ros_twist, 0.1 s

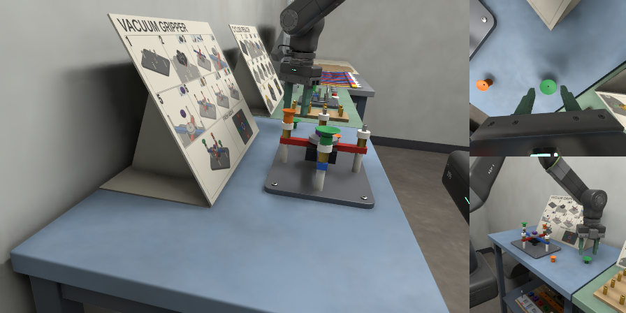R 538 -214 55, 0 1 -100, 84 -54 0, 51. Camera 426 703 257, 27 -89 -36, -95 -31 5

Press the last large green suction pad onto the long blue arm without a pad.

twist: {linear: {x: 0.004, y: 0.000, z: -0.022}, angular: {x: 0.00, y: 0.00, z: 0.00}}
gripper: {position: 0.051}
